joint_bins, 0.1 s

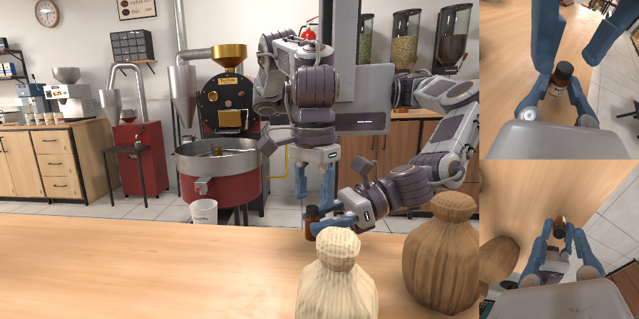R joints 124 -9 16 57 21 -65 44, 519 -114 1004, 1 0 -100, -73 -69 0, 41. L joints 89 6 51 61 -22 -17 103, 518 -110 951, 26 -92 -29, -96 -27 0, 23. Torso joints 472. Base. Camera 977 -154 1194, -95 -17 -26, -16 98 -6

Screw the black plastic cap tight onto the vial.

139 134 129 145 126 141 122 144 129 121 132 138 137 157 131 1 128 128 128 128
